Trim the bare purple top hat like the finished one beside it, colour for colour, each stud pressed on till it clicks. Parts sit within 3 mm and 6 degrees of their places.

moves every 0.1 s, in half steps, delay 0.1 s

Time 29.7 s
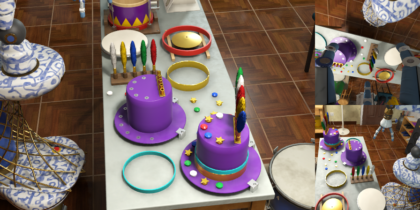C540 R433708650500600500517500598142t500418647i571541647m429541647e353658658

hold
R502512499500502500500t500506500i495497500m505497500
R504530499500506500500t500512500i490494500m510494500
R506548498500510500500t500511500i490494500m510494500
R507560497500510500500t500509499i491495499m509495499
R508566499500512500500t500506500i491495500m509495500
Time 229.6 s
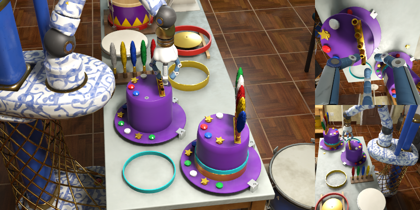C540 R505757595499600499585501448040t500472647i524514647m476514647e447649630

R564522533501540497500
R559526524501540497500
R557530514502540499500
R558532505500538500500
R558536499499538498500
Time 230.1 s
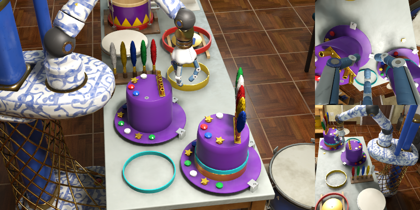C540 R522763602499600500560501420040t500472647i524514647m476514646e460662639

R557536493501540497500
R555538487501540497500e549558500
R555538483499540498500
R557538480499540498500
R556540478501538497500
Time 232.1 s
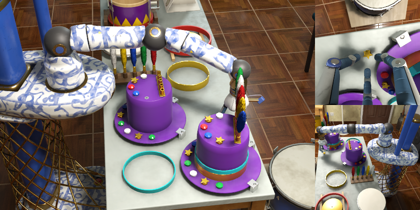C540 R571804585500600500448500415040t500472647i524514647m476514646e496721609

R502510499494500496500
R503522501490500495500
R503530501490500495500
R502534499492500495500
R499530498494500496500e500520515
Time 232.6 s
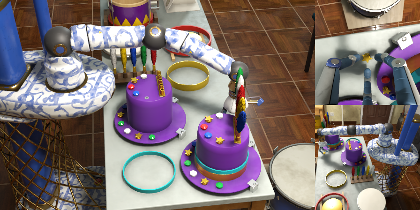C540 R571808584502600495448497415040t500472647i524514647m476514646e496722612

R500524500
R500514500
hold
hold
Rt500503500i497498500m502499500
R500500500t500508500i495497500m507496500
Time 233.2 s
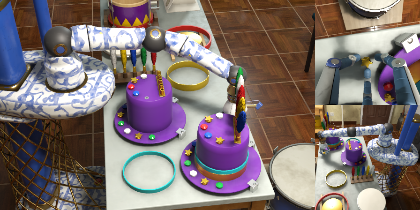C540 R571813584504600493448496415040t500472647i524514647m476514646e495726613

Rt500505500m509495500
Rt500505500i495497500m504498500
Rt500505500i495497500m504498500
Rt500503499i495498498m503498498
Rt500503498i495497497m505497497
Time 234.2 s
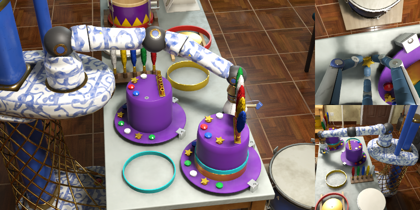C540 R572813584504600493448496415026t500479646i519510646m482510646e495726613

R494456500500498500500
R481434501500494500500
R464424501500492500500
R441422504498488501500t500503499i495497498e476414570
R422426505498484501500m504499499e466408571
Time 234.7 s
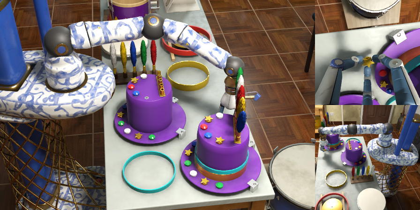C540 R568801584505600493451496413026t500479646i519510646m482510646e494714621

R413430504499482503500e458408562
R410434505501482502500e454410548
R410434505501482502500e450414541
R411432503499482503500
R411434503500482504500
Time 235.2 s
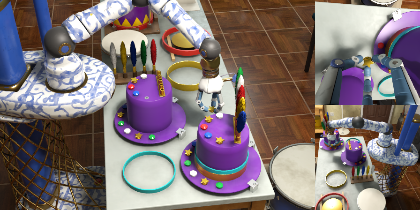C540 R546783586507600494465497406026t500479646i519510646m482510646e482689636

R411434503499482503500
R411436503499482503500
R408436501499482503500e430430512
R408438501499482503500e425434510
R408442500499482503500
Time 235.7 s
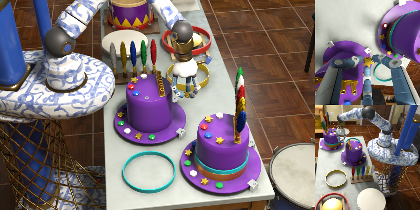C540 R524767587508600495479496402026t500479646i519510646m482510646e465667641

R402454495499482503500
R398468491499484503500
R398488492499484503500e425454489
R407504498499486503500e438468490
R438520501
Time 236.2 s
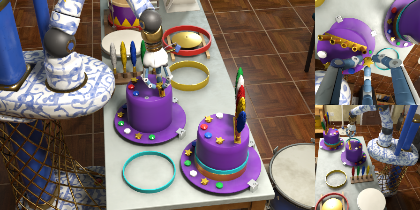C540 R496756586509600496497496400026t500479646i519510646m482510646e442651638

R470528499i494498498
R491522499
hold
R498500501500498500500
hold
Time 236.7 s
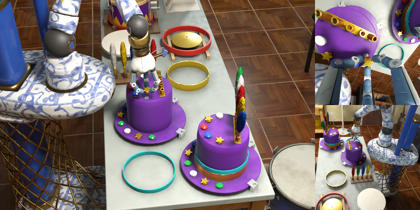C540 R487761586508600496500496400026t500479646i519511646m482510646e439648637

hold
R500512500
R498524501
R498526501
R496524501
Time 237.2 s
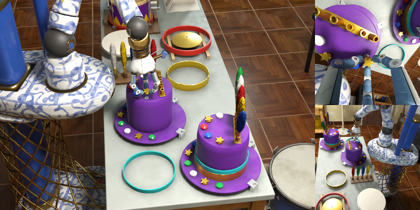C540 R487763586508600496501496400026t500479646i519511646m482510646e441649636

R499520503
R500516500t500502499i496498498
R500508500t500501500i499499500m501500500
Rt500499500i501500500m499500500
Rt500499500i501501500m499501500
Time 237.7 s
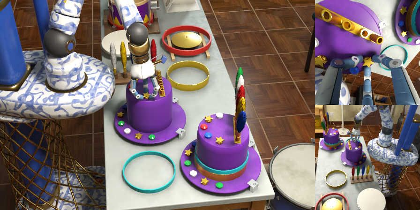C540 R487768586508600496501496400026t500479646i519511647m482510646e444649635

Rt500498500i502501500m498501500
Rt500497500i502501500m498502500
Rt500497500i503502500m497502500
Rt500497500m497502500
hold
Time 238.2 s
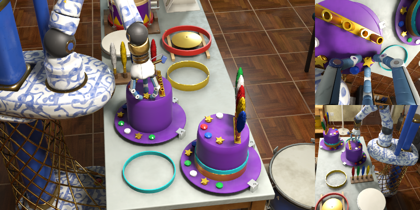C540 R487768586508600496501496400032t500476646i521512647m480512646e444649635

Rt500498500i501500500
hold
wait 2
R500490500
R501482497
R503480497
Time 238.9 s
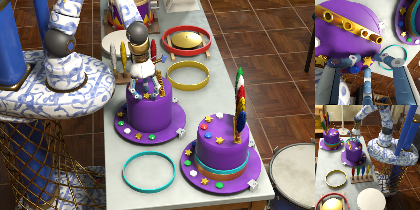C540 R487767586508600496501496400037t500473646i523513647m477513647e443649635

R505484496
R503490497
hold
hold
Rt500502500i497498500m502499500
Rt500504500i495497500m504498500
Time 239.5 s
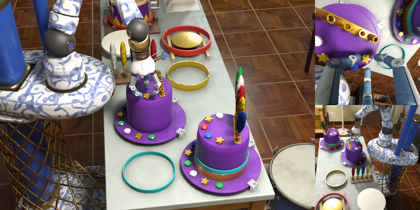C540 R487764586508600496501496400037t500473646i523513647m477513647e441649635

hold
Rt500504500i495497500m504498500
Rt500504500i495497500m504497500
Rt500504501i495497500m504497500
Rt500504501i495497500m504497500
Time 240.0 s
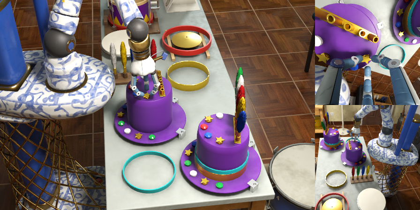C540 R487764586508600496501496400024t500479646i516509647m483510647e441649635

Rt500505500i495497500m505498500
Rt500506500i495497500m505498500
Rt500506500i495497500m505498500
Rt500505500i494497500m505497500
Rt500506500i494497500m505497500
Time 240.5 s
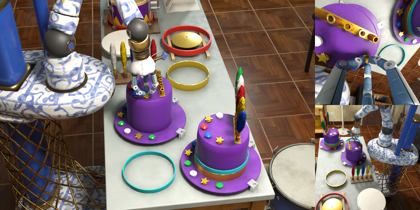C540 R487764586508600496501496400009t500487647i509505647m489507647e441649635

Rt500506500m505497500
Rt500506500i497498499m505497500
R500502500t500505497i492495495m507496496
R500512500t500511494i485491490m514491491
R500522500t500505497i493496496m506496496
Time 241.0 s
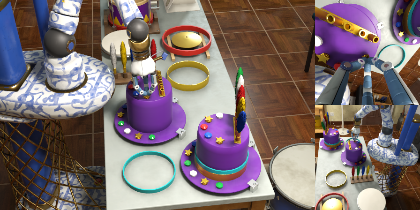C540 R487764586508600496501496400000t500492647i506503648m493504647e441649635

R500526500
R500534500t500520488i474485479m525486481
Rt500534472i459476453m540477456
Rt500541460i454473433m545474436
R499532498t500540462i455474435m544474438
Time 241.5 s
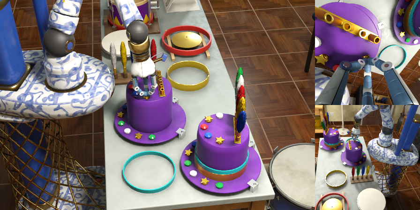C540 R487766586509600496501496400000t500495645i505503646m495503645e443649634

hold
R500530500i455474437m543475440
R500526500
R500510500
R500488500
R504462505501502502500e475498518
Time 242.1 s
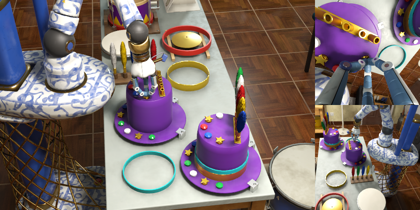C540 R487766586508600496501496400000t500495644i505503645m496503645e443649634

R513440516t500538465i455474438m543474441e467498530
R535452546501506504500t500519488i468481470m530482472e483512543
R557476574504510505500t500475509i503502502m493503504e503526551
R564494591504510505500t500434506i550529506m445531506
R562500598503508503500t500432503i566539500m434539501
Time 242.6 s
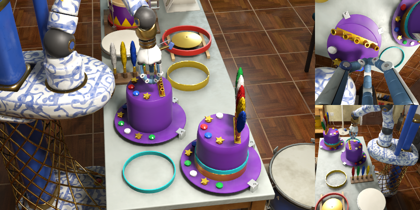C540 R494756594506600497496497400000t500492646i505502646m495502646e438651643

R558506600503506501500t500445494i559535497
R555514601503506501500
R550526601503504501500e516544545
R546538600503504501500e517548545
R542546597504504500500e520550540
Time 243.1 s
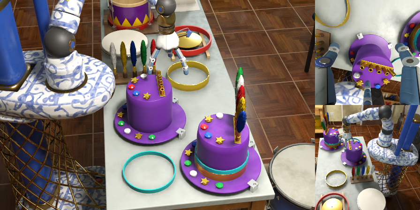C540 R508758618503600497490498400142t500419647i569540647m431540648e442662655

R539552594
R536556593503502501500
R536558593503504501500
R536560593
R536562591504502499500e520564529
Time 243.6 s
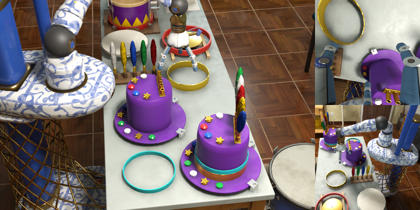C540 R519773645501600498487498401142t500418646i571541646m429541647e447677665

R533562590504504499500e521568526
R533564590e522566519
R531566585502502499500e527568513
R527568573502502499500e526572511
R520560550
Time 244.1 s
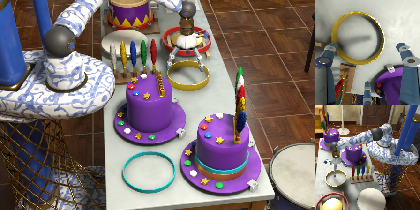C540 R528788666500600499484499401142t500418646i571541646m429541647e454695671

R511546528504500499500
R504524509
R501508502
R500500500
hold
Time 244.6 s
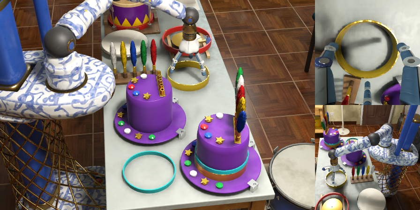C540 R531800676500600500484500401142t500418646i571541646m429541647e457703672

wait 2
Rt500499499i502501499m499501499
Rt500492496i508505496m492505496
Rt500482488i517509489m484509489
Rt500477484i521512485m479512485
Rt500481485i518510486m482510486
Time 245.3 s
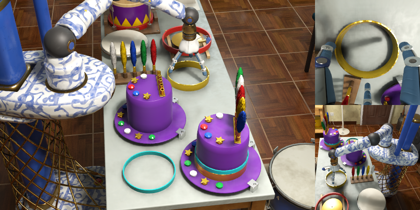C540 R531800676500600500484500401142t500410642i578545643m422545643e457703672

Rm489506490
Ri505503495m495503495
hold
hold
R500516500
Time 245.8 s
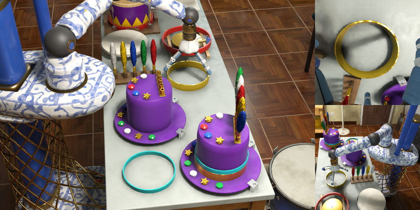C540 R531800676500600500484500401142t500391627i595555629m405555629e457703672

R498534501
R498542501
R498540501
R499536498
R500530500
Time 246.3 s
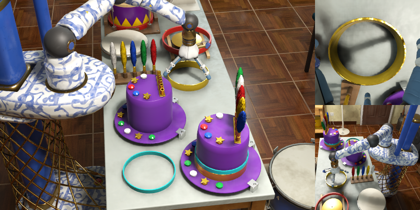C540 R531808676500600500484500401142t500391627i596555628m404555629e458708672

R500518500
hold
hold
Rt500503502i497498502m503498502
R500500500t500509507i491495506m509495506
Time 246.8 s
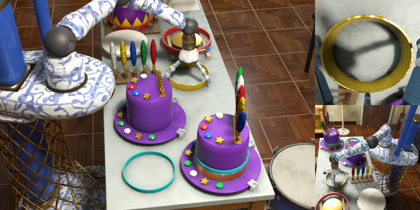C540 R531812676500600500484500401142t500391627i596555629m404555629e459710671

Rt500501500i499500501m501499501
Rt500505503i495497504m506497504
Rt500501500i496498502m500499500
Rt500499500i496498502m500500499
Rt500499500i501501499m501500501
Rt500503502i499499502m505498504
Rt500506504i494496505m509495506
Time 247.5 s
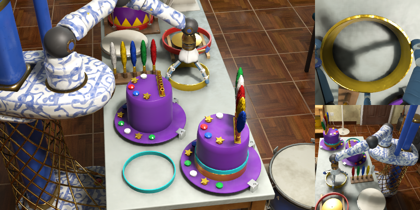C540 R531812676500600500484500401142t500395630i588551634m410551633e459710671

Rt500507504i491495507m510494507
Ri491495506m510494506
Rt500506504m508495506
Rt500506504
hold
Rm509495506
R500498500
R499478498
R498454494
R492428486500496500500e480454504
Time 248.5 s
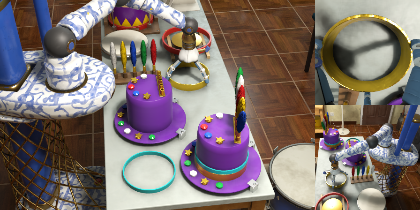C540 R531810676500600500484500401142t500397632i588551635m412551634e459709672

R484412476500490500500
R475406463500482500500
R468404450498478501500
R465406443498476501500e464420486
R463408439498476501500e465424482
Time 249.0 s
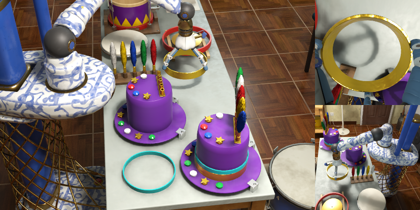C540 R526788668501600501495501400142t500397632i588551635m412551634e452691671

R462410435499474503500e464422473
R460412432499474503500e465424466
R461416427498472501500
R460422425498472501500
R459430417498472501500t500507504i493496504m508495505
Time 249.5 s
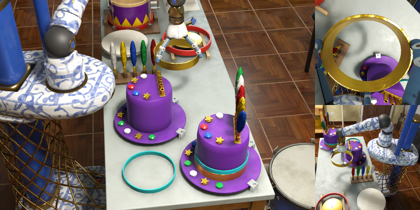C540 R516765651501600501519501402142t500397632i588551635m412551634e442670663

R458444409496470501500
R457466401496468501500e480450450
R455488395499468503500e489456449
R450496395499468503500
R447496396498466501500
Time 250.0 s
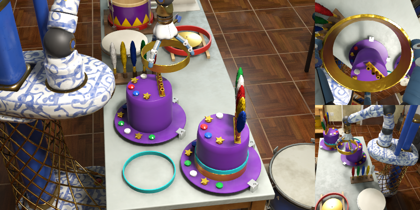C540 R504753627501600501545501411142t500397632i588551634m412551634e435654648

R444494406498462501500
R446496416498464501500
R457506439496472501500
R473516463496482501500
R489512483
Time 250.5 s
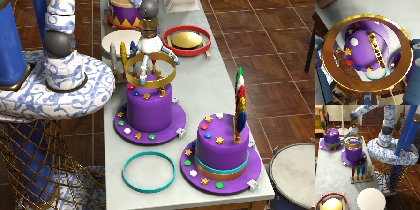C540 R490753604500600501570501429142t500397632i588551634m412551634e430643630

hold
hold
R500500500
R500504500
R500520500
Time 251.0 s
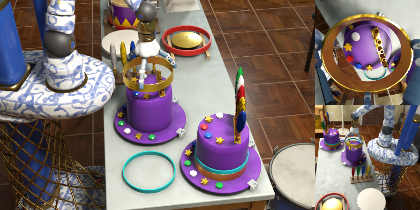C540 R489755602500600500572500431142t500397632i588551634m412551634e431643630

R500538500e531514514
R502552499i492496506e541518516
R502556499e546520512
R499552498e542518509
R499546498e536518505
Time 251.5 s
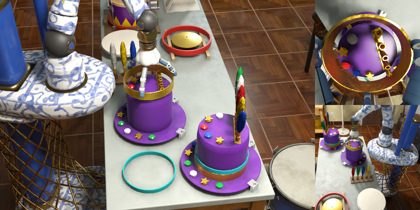C540 R489764602499600500572500431142t500397632i588551634m412551634e439647633

R500540500e533516502
R500534500e529514502
R500520506e516508502
R502506510504500499500t500505503i494497504m506496504e502502499
R503496512513500495500t500502501i498499501m502499501e499490477
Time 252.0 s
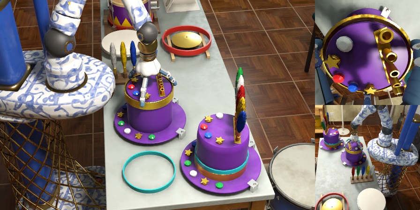C540 R489775602499600500572500431142t500397632i588551634m412551634e447651634

R500490511526500494500t500499499i501500500m500500501
R500486506534500493500t500496497i504502498m499501500
R500484500538500492500t500495497i505502497m499500500
R498484494539500489500t500498499
R498486490539500489500m503498502
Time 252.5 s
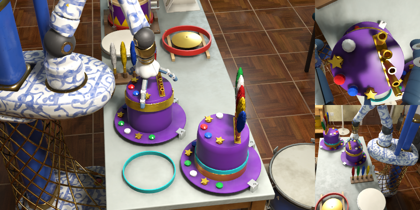C540 R489773604505598522573511432142t500396631i589552634m407554631e449647622

R497494486538500492500
R499500486538500492500m504498503
R498504484539500491500
R496508480539500491500m504498503
R494514479539500491500e572556437
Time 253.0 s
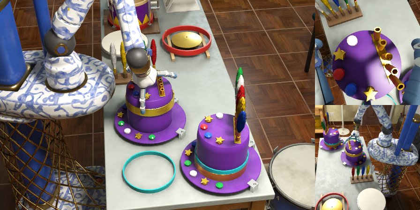C540 R489771602512586550574526438142t500396631i590552633m408553631e459651607

R494516479539500489500m505498503e571566429
R493518477539500491500
R494522474539500491500
R494528474539500491500m504498503
R492534475539500491500
